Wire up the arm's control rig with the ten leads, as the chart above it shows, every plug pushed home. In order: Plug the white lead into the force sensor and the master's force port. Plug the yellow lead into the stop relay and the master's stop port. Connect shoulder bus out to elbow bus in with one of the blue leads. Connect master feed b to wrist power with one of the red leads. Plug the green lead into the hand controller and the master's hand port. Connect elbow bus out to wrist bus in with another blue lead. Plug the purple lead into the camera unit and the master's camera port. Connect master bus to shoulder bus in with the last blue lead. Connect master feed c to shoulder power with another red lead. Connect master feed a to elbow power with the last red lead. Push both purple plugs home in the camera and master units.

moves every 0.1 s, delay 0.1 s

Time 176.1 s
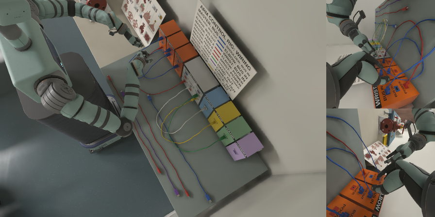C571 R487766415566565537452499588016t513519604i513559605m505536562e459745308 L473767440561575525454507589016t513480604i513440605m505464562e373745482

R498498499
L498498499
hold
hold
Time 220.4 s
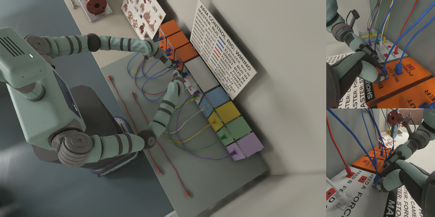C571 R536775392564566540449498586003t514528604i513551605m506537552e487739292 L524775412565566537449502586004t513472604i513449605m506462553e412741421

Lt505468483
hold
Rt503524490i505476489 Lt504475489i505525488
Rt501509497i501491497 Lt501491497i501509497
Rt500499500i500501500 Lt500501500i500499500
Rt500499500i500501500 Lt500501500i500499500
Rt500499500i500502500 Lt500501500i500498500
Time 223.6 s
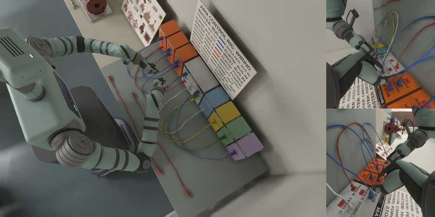C571 R510767372564566539449499586015t513520604i513559605m505536562e482748262 L496767396565566537449502586015t512480604i513441606m506464563e391751420

R500498493 B479457500
B476451500
B474447500
B472443500
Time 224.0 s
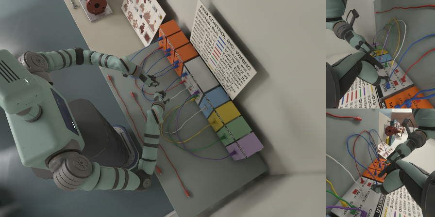C571 R512766348564566539449498586015t513520604i513559605m505536562e483749239 L498766372565566537449502586015t512480604i513441606m506464563e392751397

B471441500
B471442499
B473445499
B475449500
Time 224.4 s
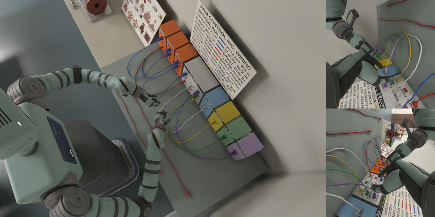C571 R513766320564566539449498586015t513520604i513559605m505536562e484749211 L499766344565566537449502586015t512480604i513441606m506464563e393751369

B477454500
B481461500
B486471500
B490480500
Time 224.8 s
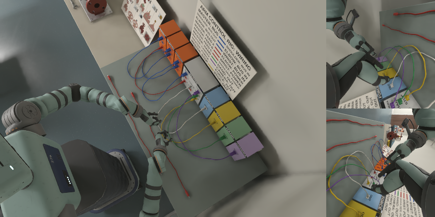C571 R514766298564566540449498586015t513520604i513559605m505536562e485748192 L501766322565566537449501586015t512480604i513441606m506464563e394751349

B495490500
hold
hold
hold
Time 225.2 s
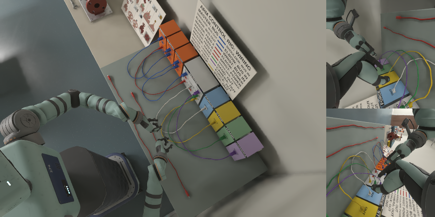C571 R514766295564566539449498586015t513520604i513559605m505536562e485748189 L501767319565566537449502586015t512480604i513441606m506464563e394751347

hold
hold
hold
hold
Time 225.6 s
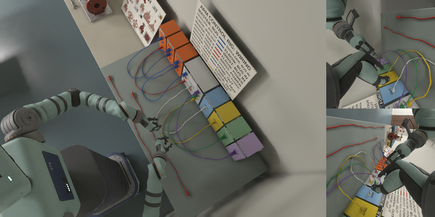C571 R514766295564566539449498586015t513520604i513559605m505536562e485749189 L501767319565566537449502586015t512480604i513441606m506464563e394751346

hold
R502500494499504500500 L495501507500496501500
R505502485498509501500 L489502513500491502500
R507504477498513502500 L485503518500487503500
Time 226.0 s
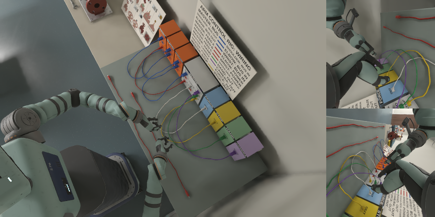C571 R515767294565566537451499587015t513520604i513559605m505536562e485749188 L500767320564567539447501585015t512480604i513441606m506464563e394751346

R509506473497516502500t500499500i500501500 L482505522500484503500
R511507471496517502500 L481506524500483504500
R511507471496518502500 L481507526500483504500
R511507471497518502500 L481507526500483504500
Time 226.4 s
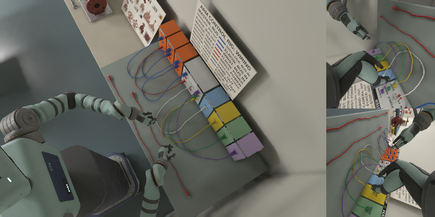C571 R519770282569570520471502596016t513519604i513560605m505536562e480753183 L492770330550570551430499571015t512480604i513441606m506464563e387755345

R511506472497518502500 L482506526500482504500t500501500i500499500
R512506471496518502500e487510499 L482506526501482504500e492509489
R512507471496518501500 L481506525501482504500
R511507471496518501500 L481507525500482504500
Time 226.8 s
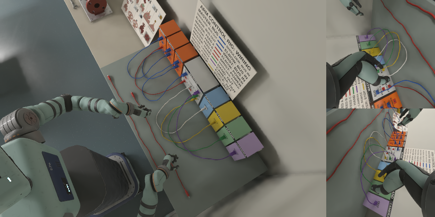C571 R526774267568573495501507600017t513519604i513560605m505536562e473758180 L482774344529573562412493548016t512481604i513440606m506464563e381759340

R511507472496518501500 L482507525500483504500
R510507475497518500500 L484507524501483502500
R509508477498517499500 L485508521502482501500
R508509479499517497500 L486508518503482500500
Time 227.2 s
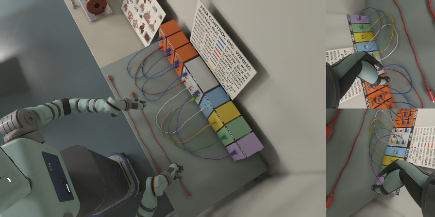C571 R531778255563573474527511596017t513519604i513560605m505536562e468761180 L474778355508573567403490523017t512481604i513440606m506464563e379762336

R508509481500518496500 L487508516504483498500
R507508482500518496500 L488509516505483498500
R507508483500518496500 L489509516504482498500
R507509482500517495500 L489509516504482498500
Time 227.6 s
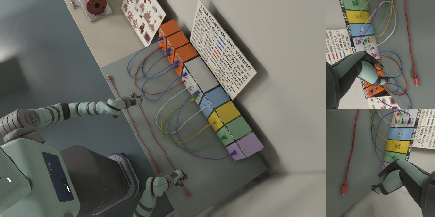C571 R534781247558571460549509587017t513519604i513560605m505536562e464764182 L469781362494570571400491500017t512481604i513440606m506464563e378764332

R507509483500517495500 L489509516504483498500
R507509483500517496500 L489509515504483497500
R507511483499517496500t500499500i500501500 L490510515504483497500t500501500
R505515487499516496500 L492514512504484498500
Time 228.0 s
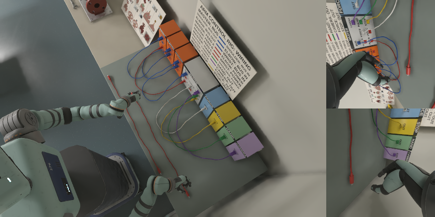C571 R538786238549567444573505568017t513519604i513560605m505536562e459767187 L463786370475567570405496470017t512481604i513440606m506464563e380767326

R504519492500515496500 L495518507503486498500
R502519496500512497500 L498519503502489499500
R500515499500508498500 L499516501502492499500
R499508500500504499500 L500508499
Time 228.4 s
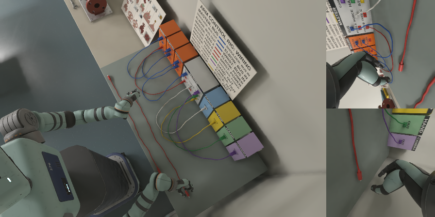C571 R539794234540565435585501553018t513518604i513561605m505536562e458768192 L461794373464565567412499453017t512482604i513440606m506464563e383768322

R499502500500501499500
L499499499500500500500
hold
hold
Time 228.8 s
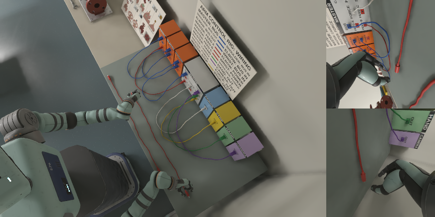C571 R539796235538564434587500550018t513518604i513561605m505536562e457768194 L461796373462564566413500450018t512482604i513440606m506464563e384768321

hold
hold
R500499499
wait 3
R499504499t500502500i500498500 L499504500t501498500i500501500
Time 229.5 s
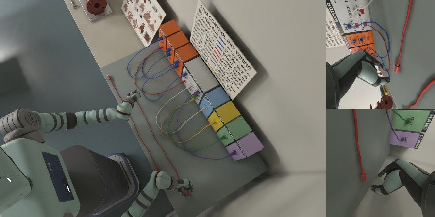C571 R539796234539564434586500550018t513518604i513561605m505536562e457768193 L461796373462564566413500450018t512482604i513440606m506464563e384768321

R498509498t500506499i500494499m500500499e503499497 L499509500t501497500i500503500
R498512498t500504500i500496500m500500501 L499513499i500504499
R499514498t500503500i500497500m500501500 L500514499500501500500t500493499i500508498m500500498
R499513499t500499501m500500501 L499513499t500499500i500502500m499500500
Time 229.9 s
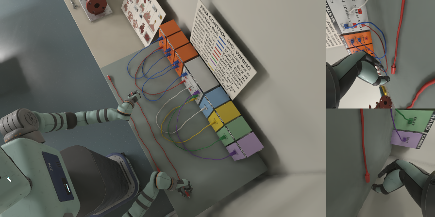C571 R539800234539564433586500550012t513522604i513557605m505536562e458767192 L461800373462564566413500450014t513480604i513442605m506464563e384768321

R498510500t500501500i500497500 L499510499t500496499i500504499m500500499e500499504
R498507500t500506499i500493499m500500498 L499507500t500502501i500497501m500500501
R499505500t499500500i500501500m501500500 L499505500t500501500
R500502500m500500501 L500502499
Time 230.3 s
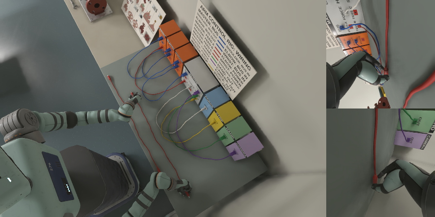C571 R539806234539564433586500550009t513523604i513554605m505537562e458768193 L461806373462564567413500451009t513476604i513446605m505464562e384768322

Rt500497501m500500501
R499499499 L499499500
Rt500503500i499498500 Lt500498500i500503500
Rt500506500i500496500 Lt500496500i500505500
Rt500506500i500495500 Li500505500
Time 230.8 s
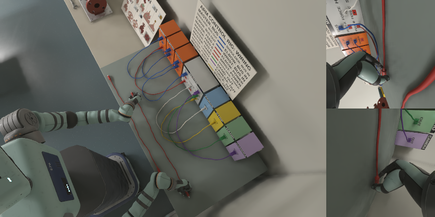C571 R539807234539564434586500550010t513523605i513556605m505537562e458768193 L461807373462564567413500451010t513477604i513444605m505464562e384768322

Rt500505500i500495500 Lt500496500i500505500
Rt500505500i500495500 Lt500497500i501505500
Rt500505500i501495500 Lt500497500i501506500
Rt500503499i500497499 Lt500497500i501506500
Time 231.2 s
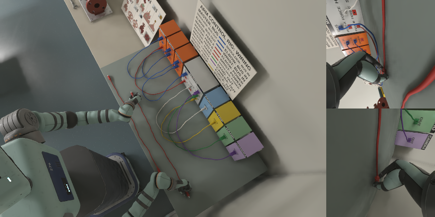C571 R539807234539564434586500550003t513528605i513552606m505537562e458768193 L461807373462564567413500451004t513473604i513449606m505464562e384768322

Rt501507497i501493497m500500498 Lt500498499i500504498
Rt501510496i501489496m500500497 Lt500494498i501508497m500500498
Rt501511496i502490496 Lt500493498m500500497
Ri502490497m500500497 Lt501495499i501504499
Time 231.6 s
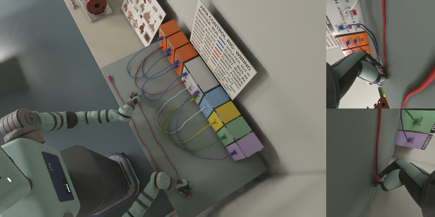C571 R539807234539564434586500550001t513529604i513550605m505537561e458768193 L461807373462564567413500451003t513473604i513452605m505464562e384768322

Rm500500497 Lm500500497
Lm500500497
Rm500500497 Lt500496499
hold
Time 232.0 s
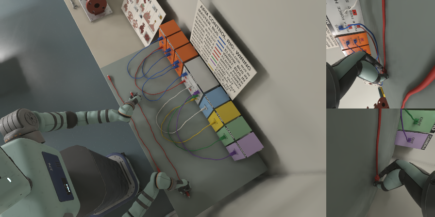C571 R539807234539564434586500550001t513530604i514550605m506537557e458768193 L461807373462564567413500451003t513473604i514451606m506464558e384768322

R499497500 L500497500
R499488500i501489496m500500498 L499488500
R499477500 L499477499500501500500
R499467502500498500500 L500467497500503500500
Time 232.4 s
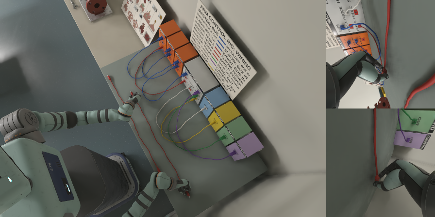C571 R539803234538564434586500550001t513530604i513550605m506537555e458768193 L461803373462564567413500451003t513473604i514451606m506464557e384768322

R498460503500495500500t502510497m500501498 L500460496500505500500t501495498m500499499
R497459504500492500500e504498492 L500459495500507500500
R496463505500490500500e506497490 L501463494501510500500t501494499i501506498m500499498
R496468505500488500500 L501468493501512500500t501494498i501507497
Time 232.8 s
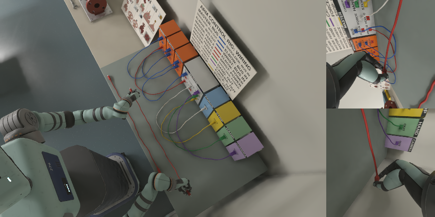C571 R538785236546565439580500560002t513530604i513550605m506538553e458767189 L462785371471564571408500462003t513473604i514451606m506463556e381768324

R496473505499487499500 L501472492500513500500t501492498i501508497m500500498e489496514
R496478504499488499500 L500478493500512500500t501491498i501508497m500500498
R496484503500491500500 L500484495500509500500t501490497i501509497m500500498
R498491502500495500500 L500491497500505500500t501492497i501508497
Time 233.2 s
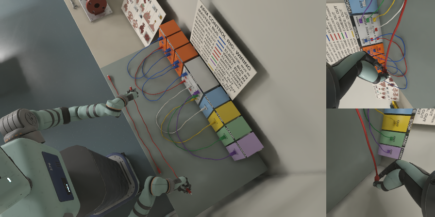C571 R537776238555564447569500572002t513530604i513550605m506538553e460766185 L463776368482564575403500477003t513472604i514452605m506462554e378767328

Lt500495499i500505499
L499498500t500497499i500504499m500500501
Lm500500502
hold
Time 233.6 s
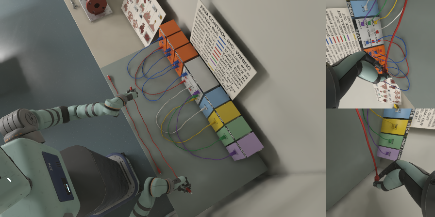C571 R537775239557564448567500574002t513530604i513550605m506538553e461766184 L463775368484564575402500480003t513473604i513451606m506462554e377766329

hold
hold
hold
hold
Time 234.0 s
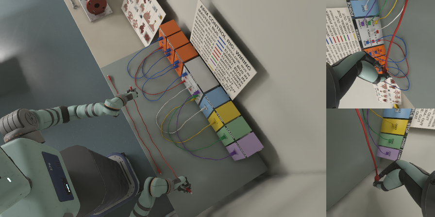C571 R537775239557564448567500574002t513530604i513550605m506538553e461766184 L463775368484564575402500480004t513473604i513451606m506462555e377766329

hold
hold
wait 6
B506504500
B515512500
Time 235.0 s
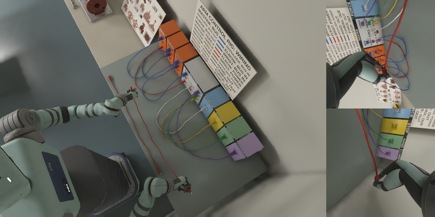C571 R537775239557564448567500574002t513530604i513550605m506538553e461766184 L463775368484564575402500480004t513473604i513451606m506462555e377766329

B524519500
B532525500
B539531500
B544536500
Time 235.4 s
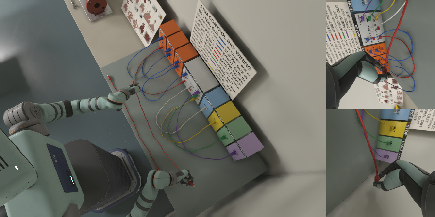C571 R541775250557564449567500574002t513530604i513550605m506538553e466766196 L467774379485564575402500480004t513473604i513451606m506462555e382766341

B548538500
B550539500
B549539500
B547538500
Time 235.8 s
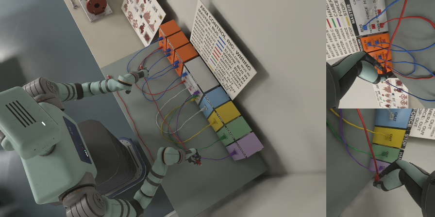C571 R552775275557564448567500574002t513530604i513550605m506538553e476766220 L478775404484564575402500480004t513473604i513451606m506462555e392766365

B543534500
B536529500
B529523500
B520516500
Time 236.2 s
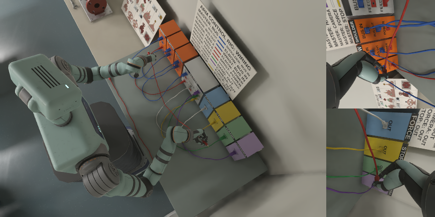C571 R562776300557564448567501574002t513530604i513550605m506538553e486766245 L488776429484565575402499480004t513473604i513451606m506462555e402766390

B511509500
Rt500510497
hold
hold
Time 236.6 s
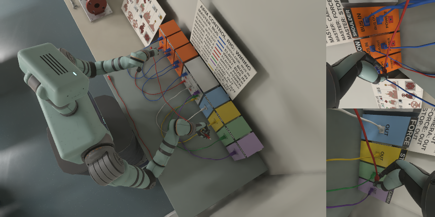C571 R564775304557564448567501574002t513529604i513550605m506538553e487766249 L490775433484564575402500480004t513473604i513451606m506462555e403766394

hold
hold
hold
hold
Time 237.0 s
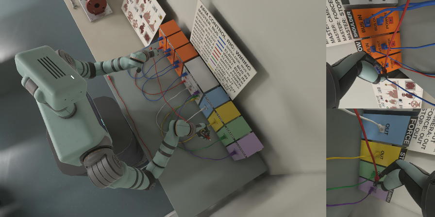C571 R564775304557564448567500574002t513529604i513550605m506538553e488766249 L490775433484564575402500480004t513473604i513451606m506462555e404766394

hold
hold
hold
hold
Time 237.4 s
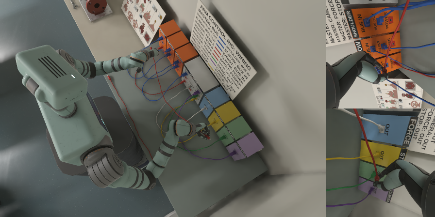C571 R564775304557564448567500574002t513529604i513550605m506538553e487766249 L489775433484564575402500480004t513473604i513451606m506462555e404766394

hold
R493497505500496500500 L498497497498503502500
R486495510500492500500 L496495494496507504500
R479494513500488500500 L493494493494511506500
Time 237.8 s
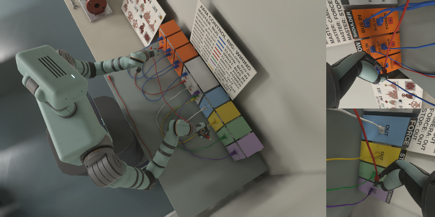C571 R563775305558564450565500576002t513529604i513550605m506538553e487766249 L490775432485565574402498482004t513473604i513451606m506462555e404766394

R475493517500486500500 L492494491493513507500
R474493519500485500500 L492493491493514507500t499495499i501505498
R474493519500484501500 L493493491492514508500t499494499i501507498
R474493519501484501500 L493493491492514508500t499493498i501507497m500500499
